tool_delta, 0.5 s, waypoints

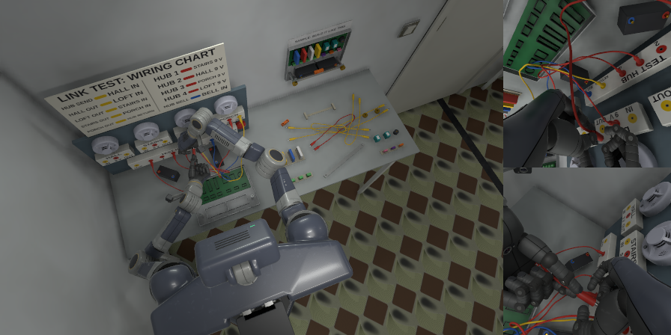R -283 1236 545, 18 98 -1, -97 17 -16, 14, tips 18 26 107, 18 66 107, 7 44 68, -10 43 59, -22 40 53. L -278 1229 514, -14 -11 98, -24 -96 -14, 0, tips 15 -39 125, 16 -56 126, 7 -44 64, -10 -42 57, -22 -42 52. Base. Camera 1474, -3 93 36, 100 3 0

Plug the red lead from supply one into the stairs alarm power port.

R493498492500500500499t499501499i500501500m500500506r500498506l501499505 L500499500500500500501t501490497i502511496m500500500r500500500l501501501 B500500500
